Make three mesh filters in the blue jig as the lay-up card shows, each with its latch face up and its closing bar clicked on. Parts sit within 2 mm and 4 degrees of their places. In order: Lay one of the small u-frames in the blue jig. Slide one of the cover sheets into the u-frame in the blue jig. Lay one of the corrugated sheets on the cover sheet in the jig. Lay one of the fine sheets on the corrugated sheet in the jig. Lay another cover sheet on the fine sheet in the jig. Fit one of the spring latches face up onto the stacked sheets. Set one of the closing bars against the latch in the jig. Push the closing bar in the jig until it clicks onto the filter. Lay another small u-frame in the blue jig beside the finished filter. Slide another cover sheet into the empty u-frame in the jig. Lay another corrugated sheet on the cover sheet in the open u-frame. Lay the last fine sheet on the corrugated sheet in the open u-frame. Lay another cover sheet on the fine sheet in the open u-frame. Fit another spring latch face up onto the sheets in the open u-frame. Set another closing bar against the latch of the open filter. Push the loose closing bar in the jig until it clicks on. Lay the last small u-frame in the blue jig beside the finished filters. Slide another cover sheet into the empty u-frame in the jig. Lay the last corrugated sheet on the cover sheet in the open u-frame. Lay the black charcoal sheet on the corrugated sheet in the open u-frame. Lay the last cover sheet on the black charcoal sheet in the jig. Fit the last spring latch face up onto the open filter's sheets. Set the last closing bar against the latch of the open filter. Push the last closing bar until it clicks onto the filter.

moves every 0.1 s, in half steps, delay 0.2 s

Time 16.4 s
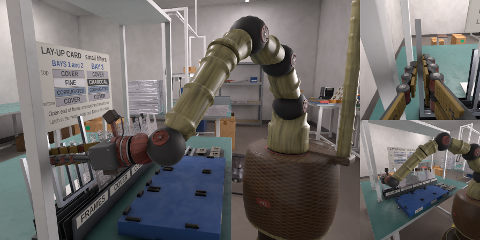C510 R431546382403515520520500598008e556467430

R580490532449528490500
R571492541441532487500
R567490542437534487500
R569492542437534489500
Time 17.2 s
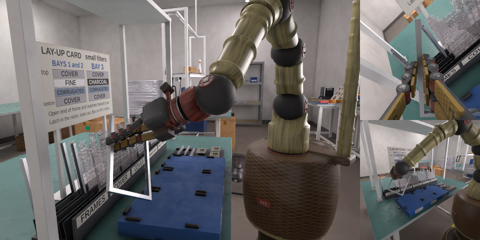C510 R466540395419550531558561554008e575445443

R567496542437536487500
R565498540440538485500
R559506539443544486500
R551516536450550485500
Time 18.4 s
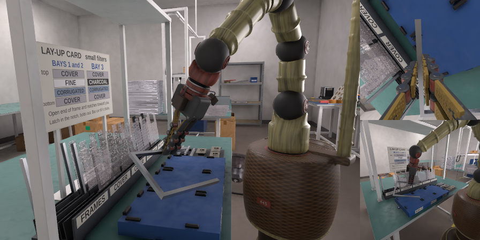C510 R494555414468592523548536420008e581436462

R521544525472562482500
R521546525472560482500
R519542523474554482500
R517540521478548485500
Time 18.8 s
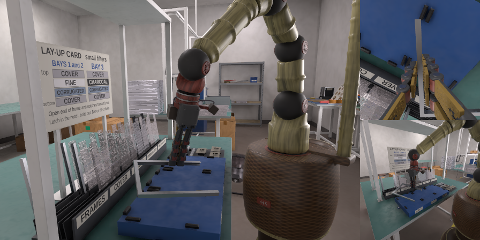C510 R498564419487598515514517402008e576437464

R512548514483538489500
R508560511489526492500
R505556507492512497500
R502538502496504499500
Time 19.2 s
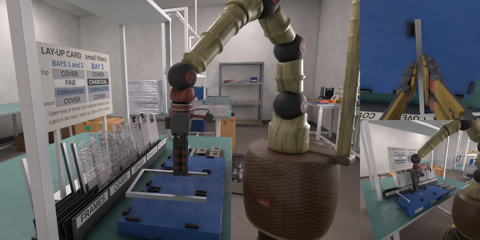C510 R501574422499600503483502402008e570440465

R504516501
R504504503
hold
R500496502
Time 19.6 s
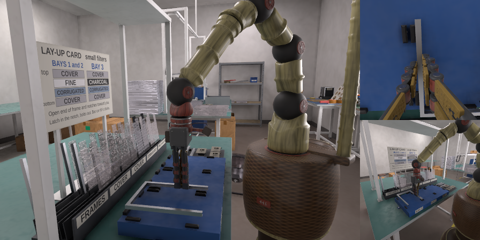C510 R502582422501600500479500402008e568442464

hold
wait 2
R500496500
hold
hold
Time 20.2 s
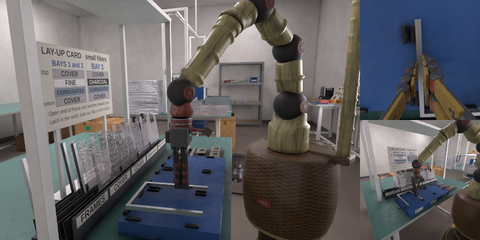C510 R502582422500600500479500402008e568442464

hold
R502510502
R504522503
R502524502
R500518502
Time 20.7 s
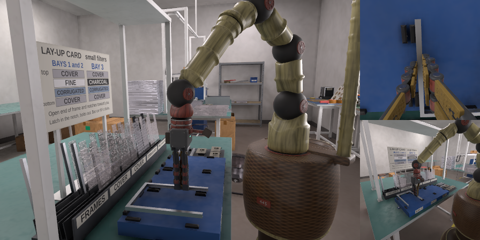C510 R502585422501600500479500402008e567443464

R498512502
R498508502
hold
R500498502
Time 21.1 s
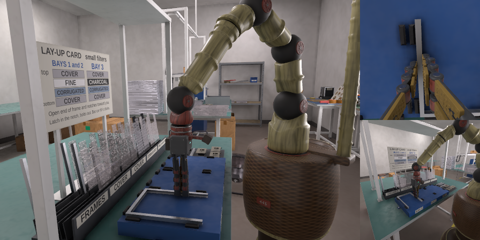C510 R501588422501600500479500402008e565445463

R500498502500500500500
hold
R502498502500500500510
hold
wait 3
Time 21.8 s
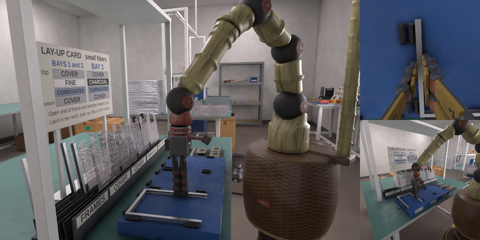C510 R501588422501600501479501402009e565445463

hold
hold
hold
R500480502
R500460502
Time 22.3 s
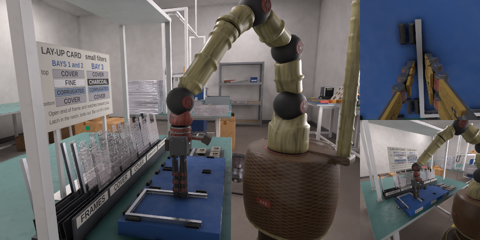C510 R501588422501600501479501402019e565445463

R500434502
R497420504502496500500
R485408508502480500500
R470408512502464500500
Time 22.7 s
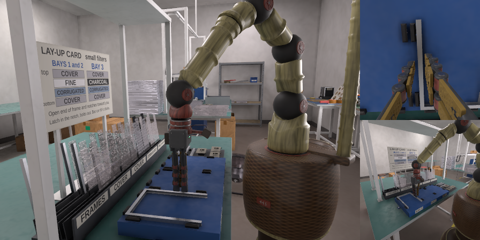C510 R501577423500600501480501402019e570440466

R457424518504452503500
R452444521504446503503
R452456521504444503500
R452456521504444503500
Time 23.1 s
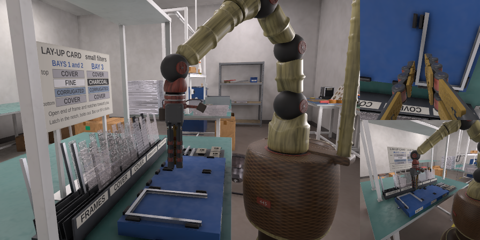C510 R494562425498600502507502400019e572437469

R452454521506444503500
R451454519506444503500
R453456519504444503500
R453456519504444503500
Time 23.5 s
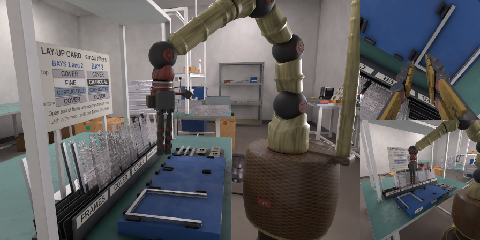C510 R484553429496600504547505412022e570436471

R452454521503444505500
R450454521504444503503
R444456522502444500500
R434464525503444496500
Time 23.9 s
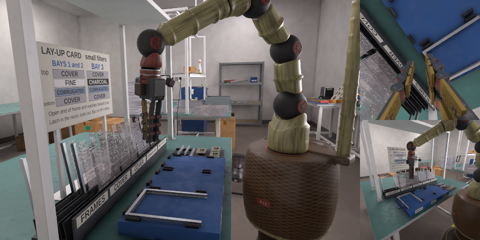C510 R472543434493600503581508442022e567436472

R413474528497452490500
R398488532496464483503
R401502530495478479500
R416510524495488479500
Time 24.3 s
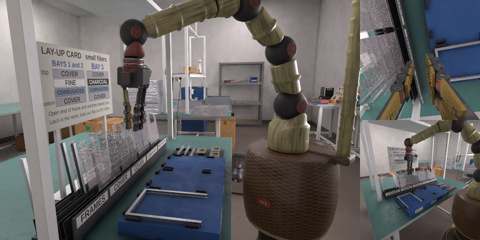C510 R454537440500600501596500473025e551444473

R441508518496494485500
R464506511497498490500
R487500506
hold
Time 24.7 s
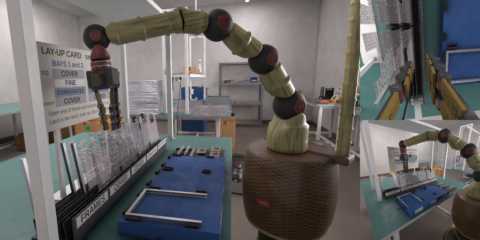C510 R440540444512599498597488480025e533459473

hold
hold
hold
hold
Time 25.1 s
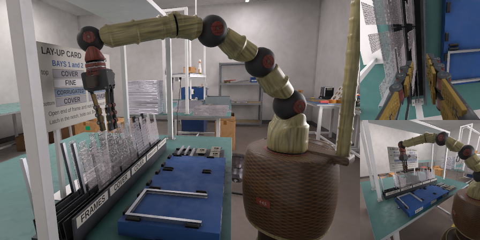C510 R439540444513599498597486479025e532460473

R502496498
hold
R504496499
hold
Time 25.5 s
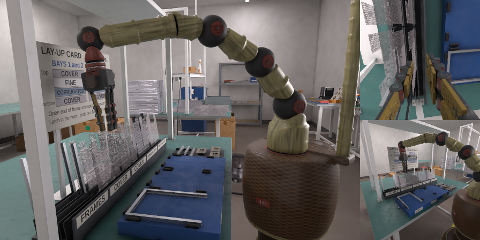C510 R439540444513599498597486479025e532460473

hold
R500510498
R497528495498500500500
R491548493
R489560494500500500497
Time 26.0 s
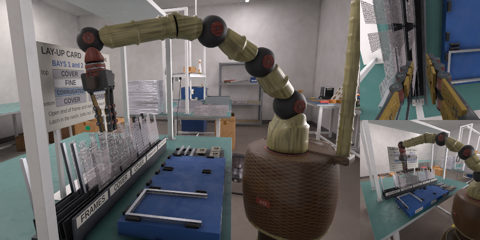C510 R438544443514599497597486479025e531461472

R495564495
R501558496500500502475
R507542497
R508528499
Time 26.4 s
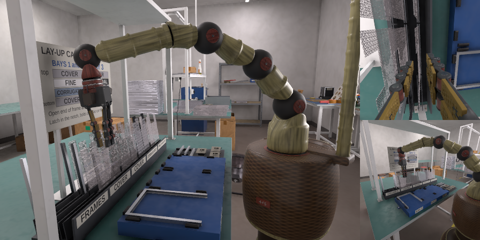C510 R436557443514599497597486479023e527467471

R506514499
hold
hold
hold
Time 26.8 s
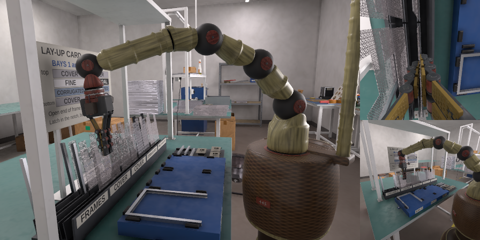C510 R437561442513599497597486479001e527467471

hold
hold
hold
hold
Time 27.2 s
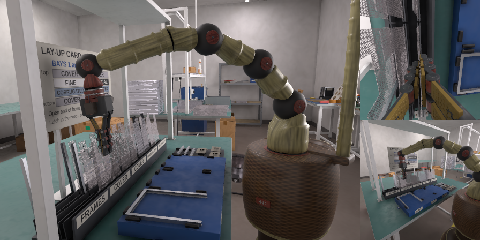C510 R437561442513599497597486479000e527467471

hold
R504494501
hold
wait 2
R502486500
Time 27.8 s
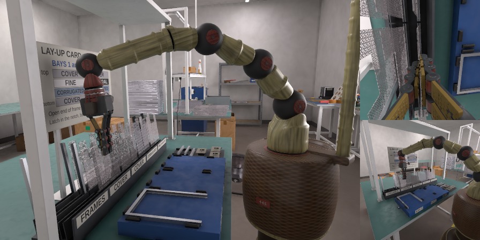C510 R437561442513599497597486479000e528467471

R500476502
R500468502
R500468502
R500464500
R498458500
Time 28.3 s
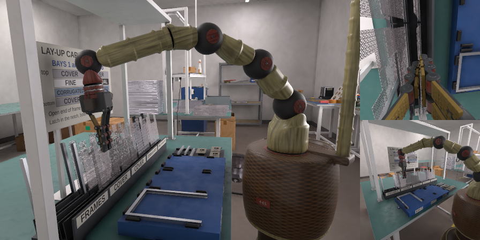C510 R436556443513599497597486479000e528466471

R498450502
R498442502
R508436499502500502500
R521434493501500508500
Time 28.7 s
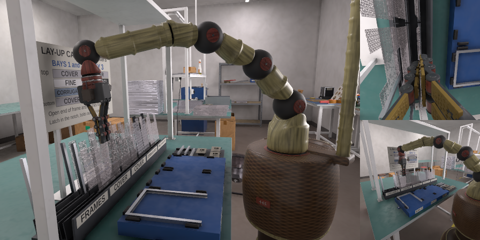C510 R435548443513599497597486479000e528465472

R549452483504500517500
R572476478505502523500
R589490473506500527500
R595494470506500529500
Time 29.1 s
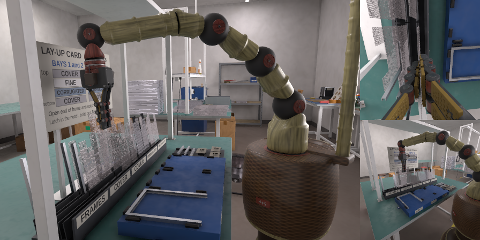C510 R441538440505600499598495479000e542451471

R600498466508500529500
R607506459509502534500
R612514452511502536500
R615520446513504536500
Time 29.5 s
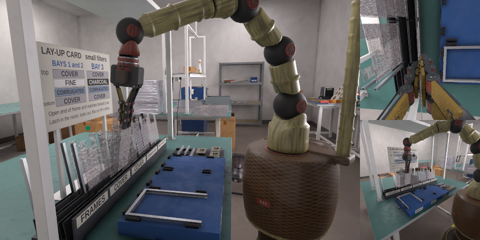C510 R464538432479598505595522479000e569435472

R611526444515504537500
R609532443515504537500
R607534443513504536500
R607534447511504538500
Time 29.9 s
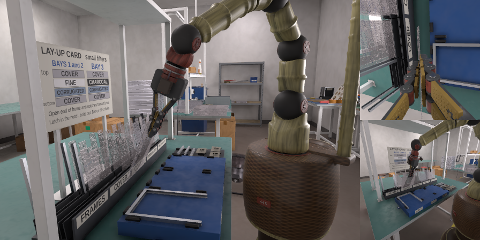C510 R488544420453587516585550481000e589432470

R606536451511504538500
R606540453511502538500
R606546455509500538500
R605552461507498537500
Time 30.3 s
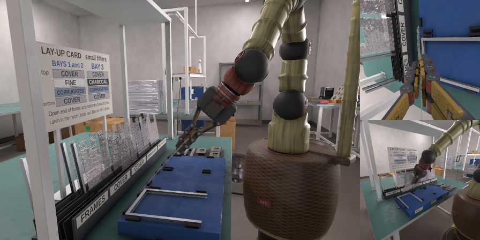C510 R511552408431568524567573486000e597437462

R604556465507498537500
R604560469505496537500
R601564470505494537500
R599564474505494537500
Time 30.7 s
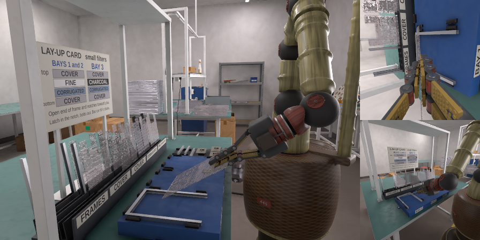C510 R530562400416547526547588491000e605449444

R595562475503494535500
R580558479504496531500
R563556487504500527500
R544554490503506523500
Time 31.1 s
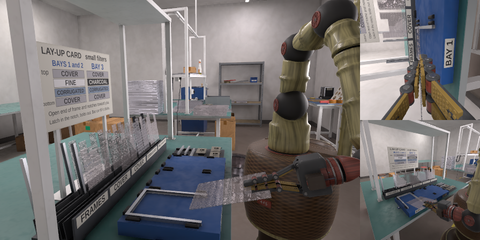C510 R553577393404519522519598496000e617469425

R529550492503508519500
R519542495504508515500
R512532498503506510500
R506516501
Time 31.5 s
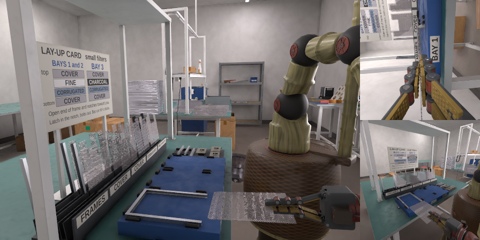C510 R560587390404505526505600498000e623487413

R501504504500500502500
R499496504500500500500
hold
R498498502
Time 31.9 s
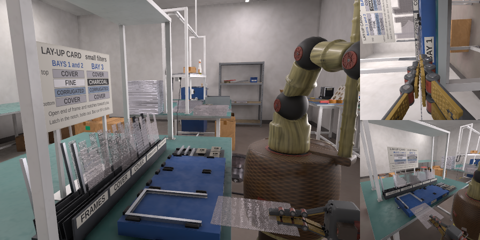C510 R562590390404501527501600499000e624491411

R491500507
R482502512500498500500
R480500511
R481500507
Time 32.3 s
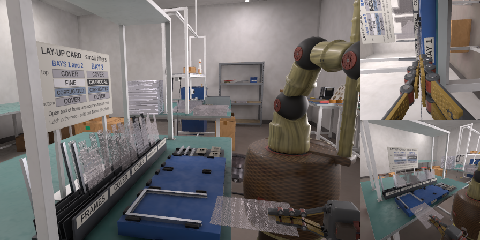C510 R560591391404502527502600499000e623491411

R485498504
R485498504
R488496500
R488496498
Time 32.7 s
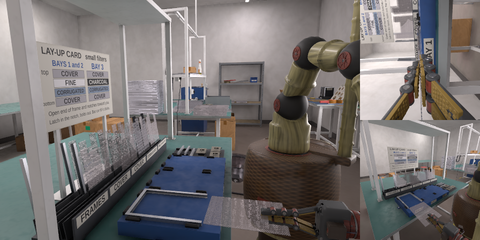C510 R557591392404502527502600499000e620491411

R486496500500498500500
R483498508500496500500
R478498515500494500500
R471496518500492500500
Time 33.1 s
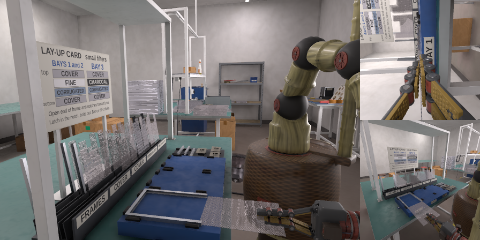C510 R553591392403502526502600500000e618491411

R463498521500494502500
R456502524500494502500
R452504521
R453500515
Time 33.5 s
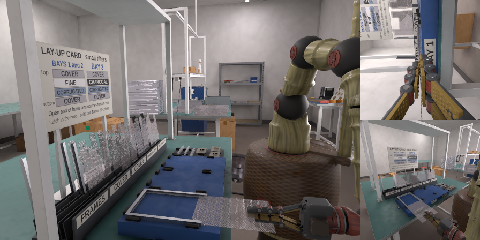C510 R545592396402501521501600500000e613491412

R458498512500498500500
R464498511
R475498508
R483496506
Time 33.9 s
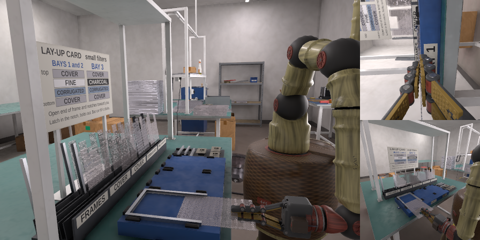C510 R537592398402501520501600500000e607490413

R491496505
hold
hold
hold
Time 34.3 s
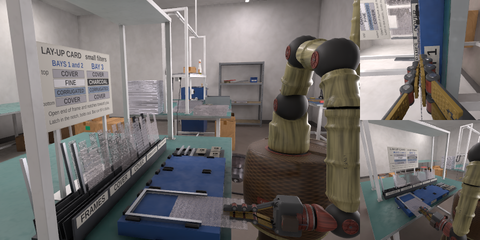C510 R534592399402501519501600500000e605490414

hold
hold
R499498504
hold
hold
hold
R500496502500500500510
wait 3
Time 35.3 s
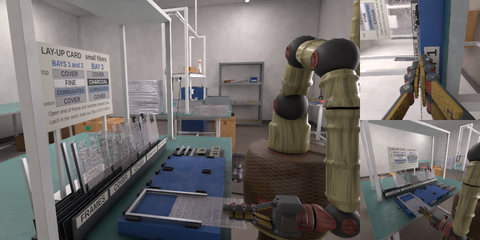C510 R534592399402501519501600500000e605490414

hold
hold
hold
hold
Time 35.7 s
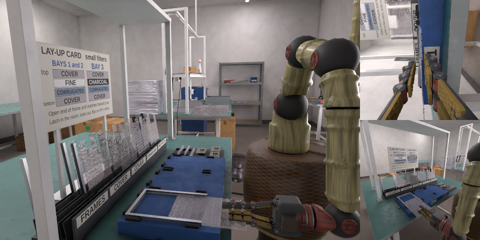C510 R534592399402501519501600500016e605490414

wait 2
R516498500
R537498495
R560496491
R570490488
R566464489497502492500
